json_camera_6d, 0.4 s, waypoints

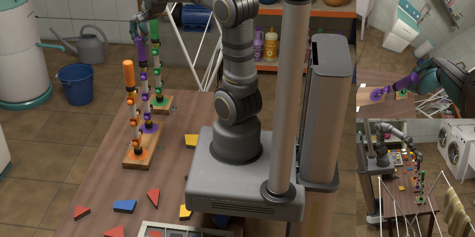R -118 -246 1552, 5 82 58, -66 -41 63, 21, tips 13 23 104, 21 56 106, 5 57 105. Base. Camera 1069, -4 -81 -58
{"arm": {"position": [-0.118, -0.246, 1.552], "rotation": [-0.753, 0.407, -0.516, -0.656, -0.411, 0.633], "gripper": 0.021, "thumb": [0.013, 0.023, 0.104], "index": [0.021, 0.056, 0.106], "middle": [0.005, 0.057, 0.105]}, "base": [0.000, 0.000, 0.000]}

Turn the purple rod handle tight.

{"arm": {"position": [-0.118, -0.246, 1.552], "rotation": [-0.991, -0.043, 0.129, 0.130, -0.585, 0.801], "gripper": 0.006, "thumb": [0.017, 0.050, 0.093], "index": [0.018, 0.040, 0.100], "middle": [0.004, 0.042, 0.099]}, "base": [0.000, 0.000, 0.000]}
